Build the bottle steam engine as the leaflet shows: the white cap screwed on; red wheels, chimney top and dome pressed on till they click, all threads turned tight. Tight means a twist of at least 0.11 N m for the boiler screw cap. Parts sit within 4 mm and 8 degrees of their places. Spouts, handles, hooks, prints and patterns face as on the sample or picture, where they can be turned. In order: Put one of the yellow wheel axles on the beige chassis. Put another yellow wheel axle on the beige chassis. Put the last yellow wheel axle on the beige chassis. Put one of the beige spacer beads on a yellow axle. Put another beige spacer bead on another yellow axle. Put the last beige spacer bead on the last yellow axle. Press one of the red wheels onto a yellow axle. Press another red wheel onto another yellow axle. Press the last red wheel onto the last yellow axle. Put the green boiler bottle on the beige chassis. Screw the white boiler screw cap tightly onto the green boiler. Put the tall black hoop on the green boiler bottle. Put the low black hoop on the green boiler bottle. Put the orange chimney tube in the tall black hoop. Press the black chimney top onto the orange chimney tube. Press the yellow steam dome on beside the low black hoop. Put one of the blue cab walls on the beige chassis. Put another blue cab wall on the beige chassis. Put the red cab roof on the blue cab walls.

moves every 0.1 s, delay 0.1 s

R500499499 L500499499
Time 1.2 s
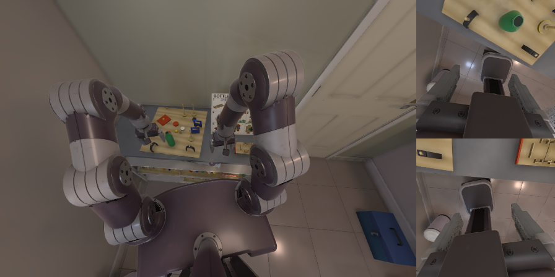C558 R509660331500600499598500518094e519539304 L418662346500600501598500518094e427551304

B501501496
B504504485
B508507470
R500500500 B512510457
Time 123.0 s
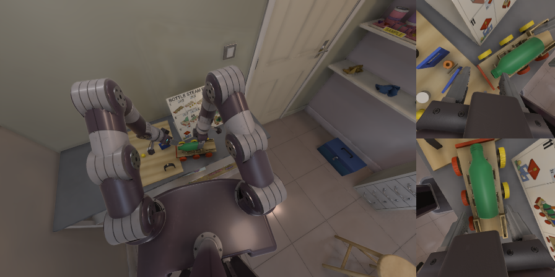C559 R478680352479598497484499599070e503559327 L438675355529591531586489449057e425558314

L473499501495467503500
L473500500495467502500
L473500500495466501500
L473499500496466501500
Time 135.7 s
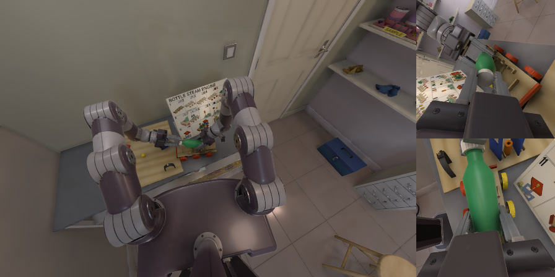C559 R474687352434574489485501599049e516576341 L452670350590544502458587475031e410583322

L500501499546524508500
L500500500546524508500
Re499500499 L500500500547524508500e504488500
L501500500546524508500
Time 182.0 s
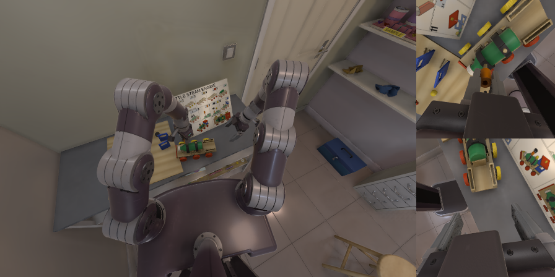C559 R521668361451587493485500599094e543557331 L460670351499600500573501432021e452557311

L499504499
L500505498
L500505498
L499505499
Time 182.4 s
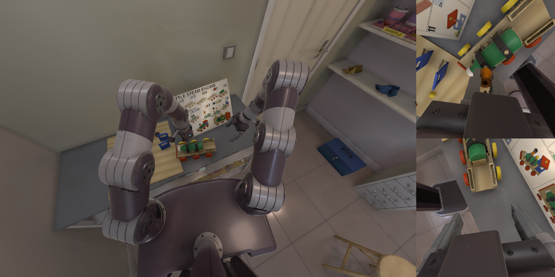C559 R521668361451587493485500599094e543557331 L460672351499600500573501432021e452558313

L499504499
L499504499
L500505499
L500505499
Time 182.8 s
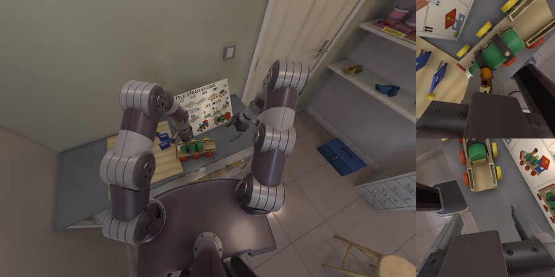C559 R521668361451587493485500599094e543557331 L460674351499600500573501432021e452560314

L499505499
L499504499
hold
hold
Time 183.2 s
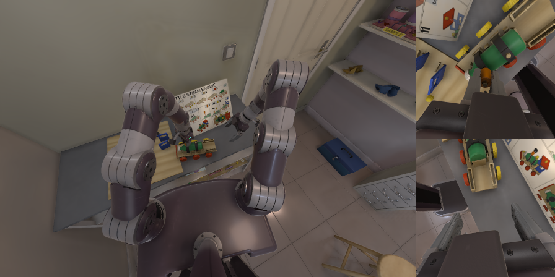C559 R521668361451587493485500599094e543557331 L460677351499600500573501432021e453562315

hold
L499500499500500500514
hold
hold
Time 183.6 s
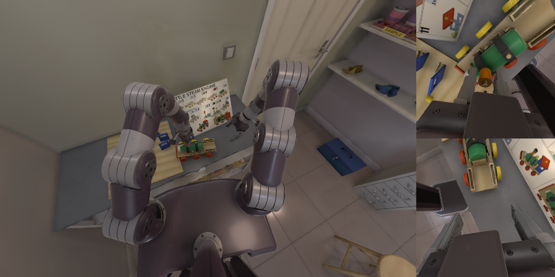C559 R521668361451587493485500599094e543557331 L460677351499600500573501432035e452562315

hold
L500489498
L500470499
L497464501500499500500
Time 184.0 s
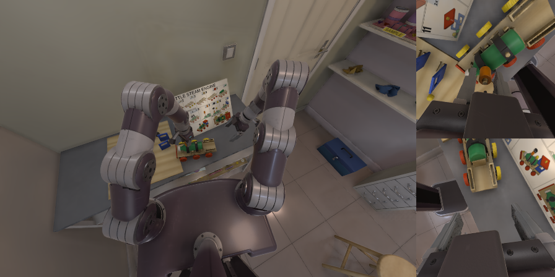C559 R521668361451587492485500599094e543557331 L460674351499600500573501432035e452560314

L492473503500497500500
L481485509500493500500
L466492519500488500500
L455497525500485500517
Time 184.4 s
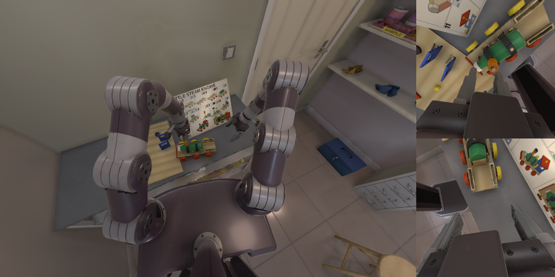C558 R521668361450587493485500599094e543557332 L454664355499600500578501438035e449554310

L452499526500484500500
L452500525500483500500
L453499525501482501500
L454499525501481501500
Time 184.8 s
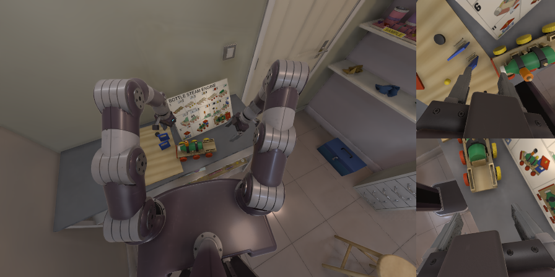C559 R521668361451587493485500599094e544557331 L434663367500600499591500459052e438559315

L455500525501481501500
L456505525501481500500
L457512524501481500500
L462524520501481501500
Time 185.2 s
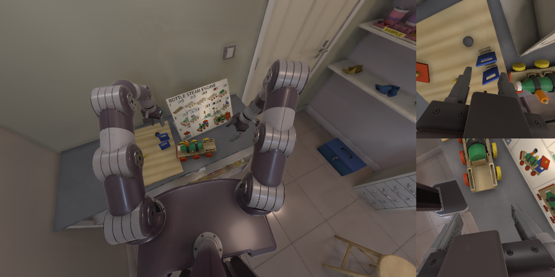C559 R521668361451587493485500599094e544557331 L413666379501600499600499490052e424572322

L471537515501482501500
L481547510501483501500
L488552506501484501500
L494547502501486501500
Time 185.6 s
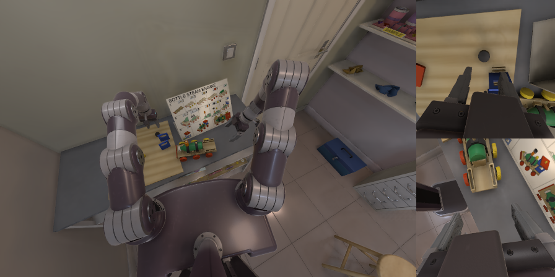C559 R521668361451587493485500599094e544557331 L404682385500600499599500513052e419586327

L498537500501490500500
L500524499501494500500
L501510499
hold
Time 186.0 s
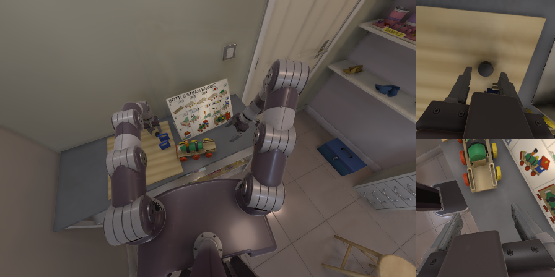C559 R521668361451587493485500599094e544557331 L403696385500600500596500526052e418601329

hold
hold
hold
L500508499
L499516499
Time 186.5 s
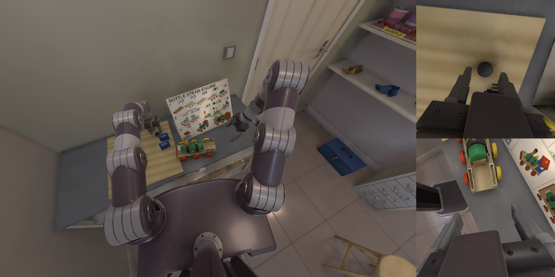C559 R521668361451587493485500599094e544557331 L403696385500600500596500526052e418602329

L499518498
L500514499
L500508499
hold
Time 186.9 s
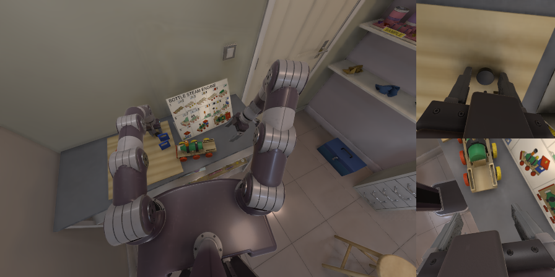C559 R521668361451587493485500599094e544557331 L402703385500600500596500526052e418608329

hold
L500500498500500500460
L500500498500500500460
L500500498500500500460
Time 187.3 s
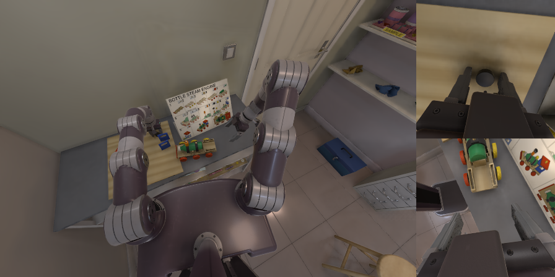C559 R521668361451587493485500599094e544557331 L402704385500600500597500526052e417608329

L500500499500500500490
L500500499500500500490
L500500499500500500490
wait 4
L500487499500502500500
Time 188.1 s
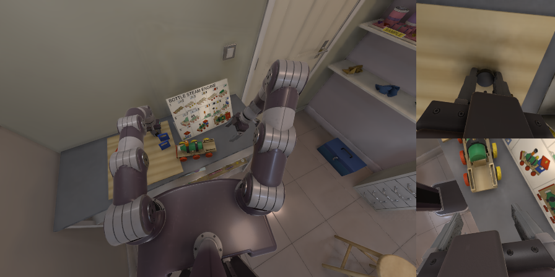C559 R521668361451587493485500599094e544557331 L402703386500600500597500526033e417609330

L501472498500504500500
L504458497500508500500
L509450494500513500500
L516449490500517500500
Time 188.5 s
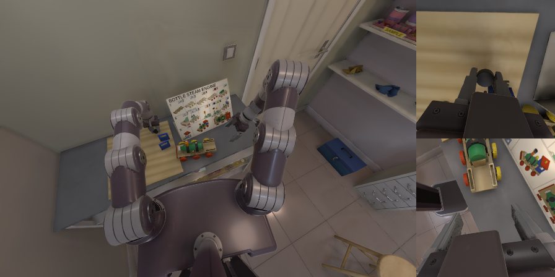C559 R521668360451587492485500599094e544557331 L404691385500600501599500517033e418598329

L524455485500518500500
L532465481499518500500
L538475477499519499500
L541483476500519499500
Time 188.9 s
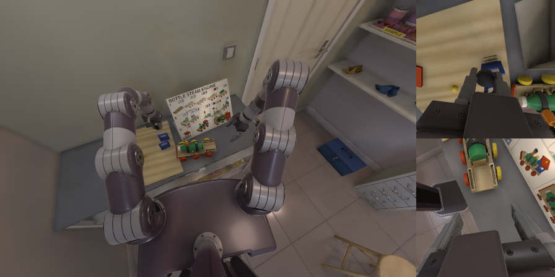C559 R521668361451587492485500599094e544557331 L415674378499600501600501490033e424576324

L542487475500519500500
L542488474499519500500
L542488474499519499500
L543489474500518499500
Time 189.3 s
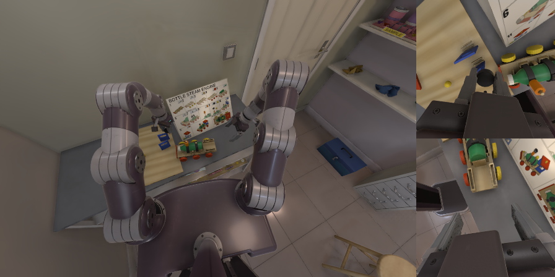C559 R521668361451587492485500599094e543557331 L433668367500600502593501463033e434563318

L545489473500518499500
L546489473500518500500
L543492474499516500500
L533501479499513499500
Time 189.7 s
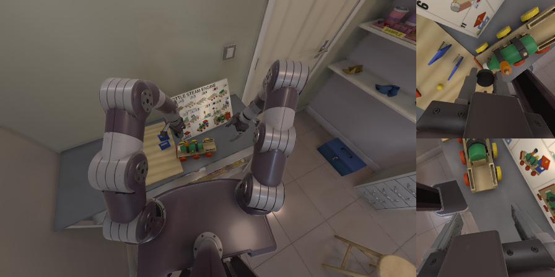C559 R521668361451587492485500599094e543557331 L452664356500600503580502440033e445555311

L521509487500509499500
L509508494
L502503497
hold
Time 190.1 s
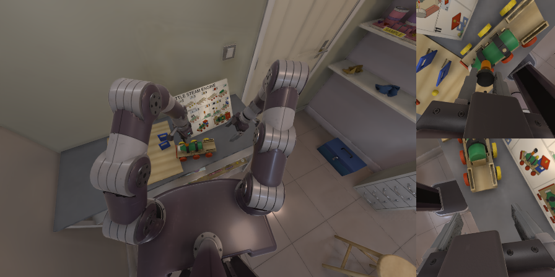C559 R521668361451587492485500599094e543557331 L460667352500600502573501431033e451555309

hold
hold
L500502499
L500504499
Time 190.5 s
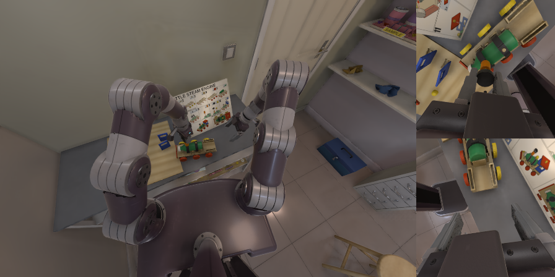C559 R521668361451587493485500599094e543557331 L460667352501600502573501432033e451555309

L500505499
L499505498
L499505498
L499504499
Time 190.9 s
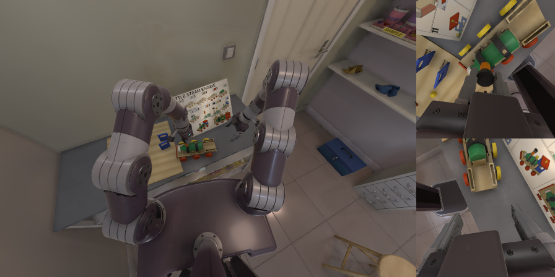C559 R521668361451587493485500599094e543557331 L460669351501600502573501432033e451556310

L500504499
L500505499
L499505499
L499504499
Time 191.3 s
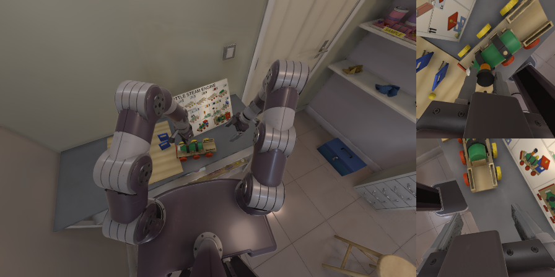C559 R521668361451587493485500599094e543557331 L460672352501600502573501432033e452558311

L499505499
L500507498
L499509498
L499511498
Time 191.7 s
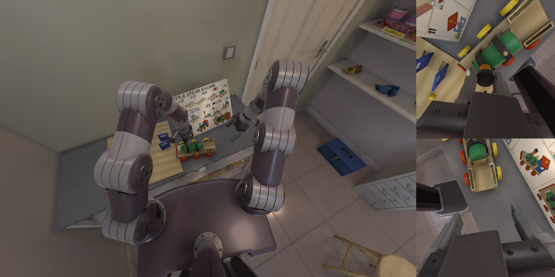C558 R521668361451587493485500599094e543557332 L461672352500600503573501432033e452558312

L499511498
L499499499
hold
L499500499
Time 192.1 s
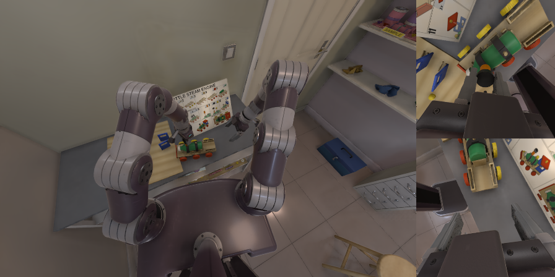C558 R521668361451587492485500599094e543557332 L460672352501600502573501432033e452558312

hold
hold
hold
hold
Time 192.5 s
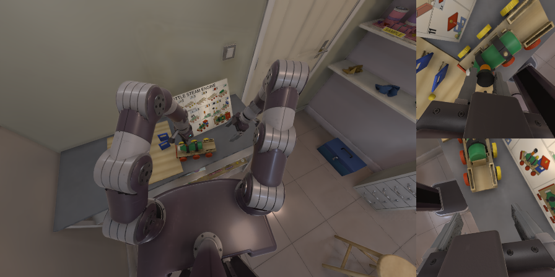C559 R521668361451587493485500599094e543557331 L460672352501600503573501432033e452558312

L499500498499500500514
hold
hold
hold
L500496499
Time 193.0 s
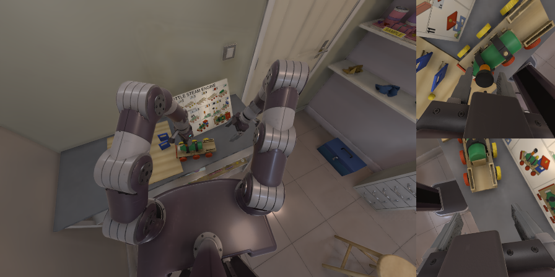C559 R521668361451587493485500599094e543557331 L460672352500600502573501432047e452558312

L500486499
L495479498500499500500
L479482497500494500500
L463490495500488500500
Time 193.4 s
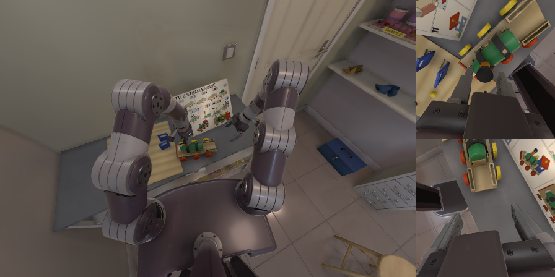C559 R521668361450587492485500599094e543557331 L460667351500600502573501432047e451555309

L454496494500484500500
L451499494500482500497
L452500493499482500500
L453499493499482500500
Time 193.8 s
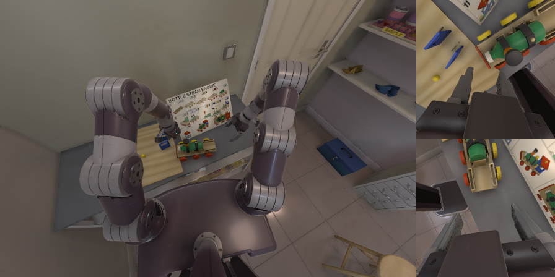C559 R521668361451587492485500599094e544557331 L439665349501600502588500453044e437552307

L456499494499482501500
L457500494500482501500
L458500494500481501500
L458499494499481501500
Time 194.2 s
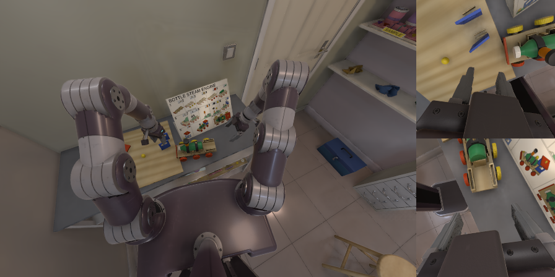C559 R521668361450587493485500599094e544557331 L422665348501600501597499475044e429552307

L458499495499482501500
L458501495500482501500
L459507494500482501500
L461515494500482501500
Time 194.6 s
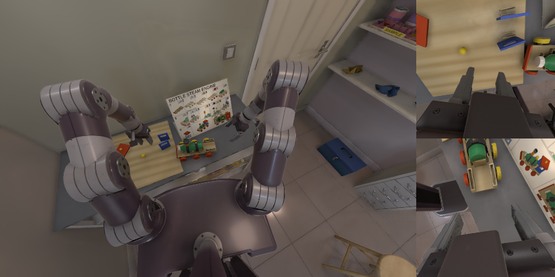C559 R521668361451587493485500599094e544557331 L402665346501600500600499506044e416555305

L467526495499481501500
L474536496499481501500
L483544497500482501500
L490546497500484501500
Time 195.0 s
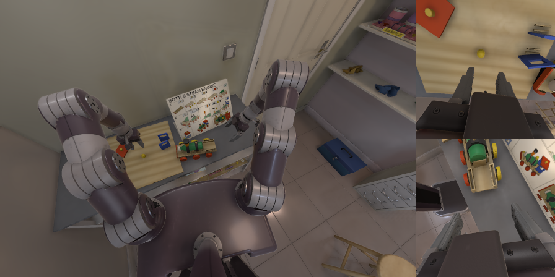C559 R521668361451587493485500599094e544557331 L390676344501600499595499530044e409563309

L495539497500487501500
L499528498501491501500
L500514499
hold
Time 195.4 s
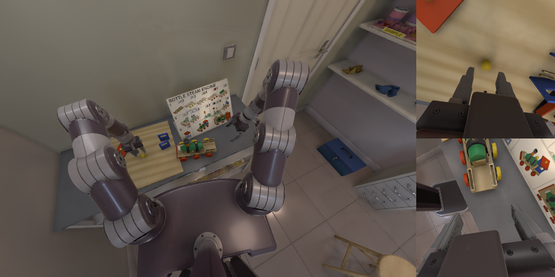C559 R521668361451587493485500599094e544557331 L387693343501600499587500549044e404576314

hold
L501499499500499500500
hold
hold
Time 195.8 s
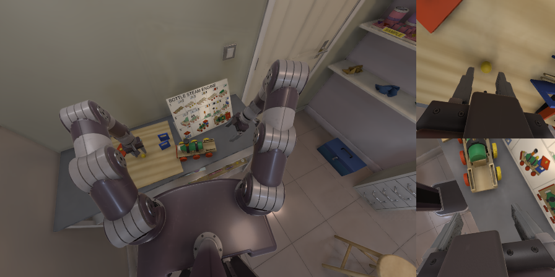C559 R521668361451587493485500599094e544557331 L387694344500600499587500549044e404576314

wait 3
L501499499
hold
hold
L500501499
L500507499
